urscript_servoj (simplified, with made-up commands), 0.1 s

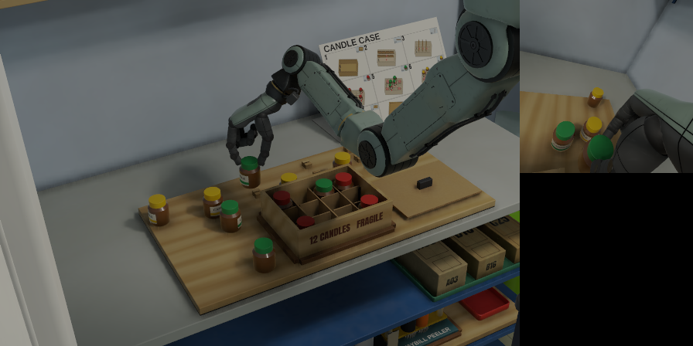R joints 15 34 72 36 -90 -46, 708 -26 988, -12 15 -98, 76 65 0, 19, tips 19 29 149, 20 82 150, 8 52 81, -14 49 72. Torso joints 754. Base. Camera -394 895 1860, 64 -55 -54, -68 -74 -5
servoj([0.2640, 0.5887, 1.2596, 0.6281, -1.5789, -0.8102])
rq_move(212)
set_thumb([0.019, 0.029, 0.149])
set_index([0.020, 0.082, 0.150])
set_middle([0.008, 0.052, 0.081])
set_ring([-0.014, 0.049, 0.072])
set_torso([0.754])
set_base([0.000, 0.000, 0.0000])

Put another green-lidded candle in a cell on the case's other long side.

servoj([0.2968, 0.5069, 1.4555, 0.6451, -1.6969, -0.7634])
rq_move(246)
set_thumb([0.021, 0.044, 0.145])
set_index([0.022, 0.068, 0.146])
set_middle([0.008, 0.052, 0.078])
set_ring([-0.014, 0.050, 0.070])
set_base([0.000, 0.000, -0.0001])
